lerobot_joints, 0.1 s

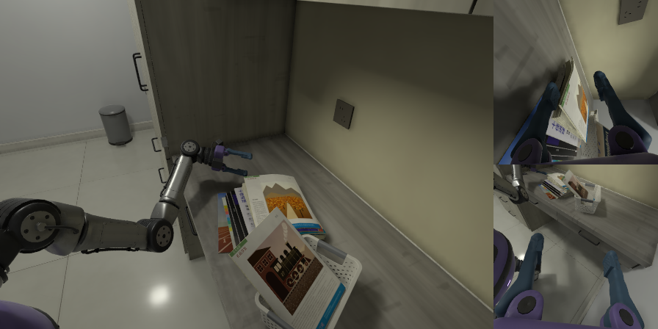R joints 52 44 -36 122 -81 64 -9, 425 -69 227, 13 89 -44, 97 -21 -14, 100. L joints 16 39 92 76 55 -87 -152, 264 848 102, 92 32 -23, 21 11 97, 60. Torso joints 99. Camera 580 86 656, -31 77 -56, 93 38 0
{"right_j1.pos": 52.5, "right_j2.pos": 43.7, "right_j3.pos": -35.6, "right_j4.pos": 121.8, "right_j5.pos": -81.2, "right_j6.pos": 63.6, "right_j7.pos": -9.4, "right_grip.pos": 100, "left_j1.pos": 15.8, "left_j2.pos": 38.8, "left_j3.pos": 92.1, "left_j4.pos": 76.5, "left_j5.pos": 54.9, "left_j6.pos": -86.5, "left_j7.pos": -152.5, "left_grip.pos": 60, "t1.pos": 98.8}

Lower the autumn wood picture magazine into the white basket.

{"right_j1.pos": 52.4, "right_j2.pos": 43.7, "right_j3.pos": -35.6, "right_j4.pos": 121.8, "right_j5.pos": -81.2, "right_j6.pos": 63.6, "right_j7.pos": -9.5, "right_grip.pos": 100, "left_j1.pos": 17.9, "left_j2.pos": 39.2, "left_j3.pos": 90.1, "left_j4.pos": 70.7, "left_j5.pos": 53.4, "left_j6.pos": -83.3, "left_j7.pos": -155.7, "left_grip.pos": 26, "t1.pos": 99.1}
